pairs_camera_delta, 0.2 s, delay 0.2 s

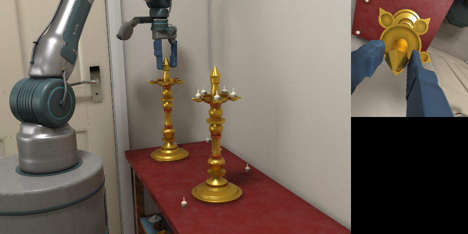R -53 -193 1563, 3 97 23, -91 12 -39, 38. Base. Camera 520, -3 -97 -22

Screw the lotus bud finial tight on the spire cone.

position x=+6 y=+1 z=-6 rotation rx=-1.3 ry=-25.9 rz=-5.9 | base forward=+0 left=+0 turn_left=+0.0
